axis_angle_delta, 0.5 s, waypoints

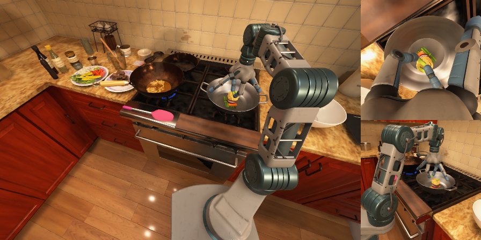R 565 -125 1067, 0 1 -100, 100 -3 0, 26, tips 0 -21 157, 119 0 142, 0 24 157, -120 0 142. Base. Camera 16 161 1529, 63 -2 -78, -3 -100 0

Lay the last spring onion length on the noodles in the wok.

position: 3.9 -1.3 -2.6; rotation: -0.06 -0.09 0.99 5.2; gripper: 1.1; thumb: 0.0 0.2 -0.1; index: 0.0 0.0 0.0; middle: 0.0 -0.3 -0.1; ring: 0.0 0.0 0.0
base: 0.0 0.0 0.0
